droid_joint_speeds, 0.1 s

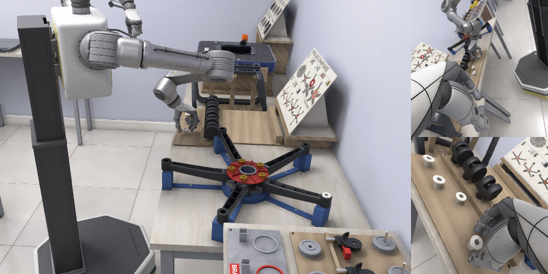R joints 78 25 -100 115 -147 81 -66, 455 14 819, 0 0 -100, 99 10 0, 38, tips 14 23 134, 26 78 135, 6 78 135, -11 44 71. L joints 79 119 -89 104 145 -77 -90, 365 580 1092, 0 0 -100, -17 99 0, 4, tips 17 -36 122, 19 -66 124, 7 -47 80, -11 -43 71. Torso joints 761. Base. Camera -117 -1516 1620, 36 81 -46, 92 -38 4

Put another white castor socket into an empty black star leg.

[0.00, 0.00, 0.00, 0.00, 0.00, 0.00, 0.00, 0.68, 0.007, 0.019, 0.000, 0.000, -0.021, 0.000, 0.005, -0.025, 0.000, 0.000, 0.000, 0.000, 0.00, 0.00, 0.00, 0.00, 0.00, 0.00, 0.00, 0.96, 0.000, 0.000, 0.000, 0.000, 0.000, 0.000, 0.000, 0.000, 0.000, 0.000, 0.000, 0.000, 0.000, 0.000, 0.000, 0.00]
